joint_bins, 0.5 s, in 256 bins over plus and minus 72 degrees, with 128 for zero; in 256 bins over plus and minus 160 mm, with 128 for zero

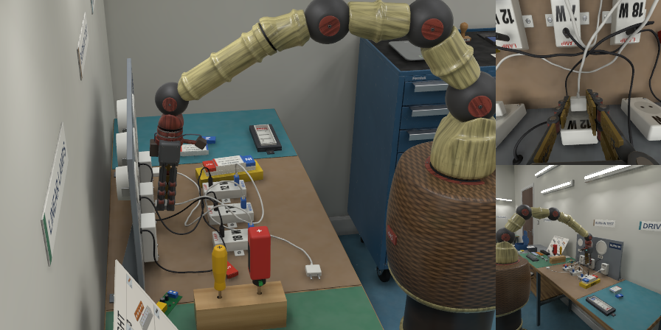R joints 11 36 42 46 2 50 -11, 771 -137 85, 12 1 -99, 3 100 1, 34. Torso joints 237. Base. Camera 832 1417 982, -16 -87 -46, -98 18 0

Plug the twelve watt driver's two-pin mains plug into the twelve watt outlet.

128 128 128 128 128 128 128 0 128 128 128 128
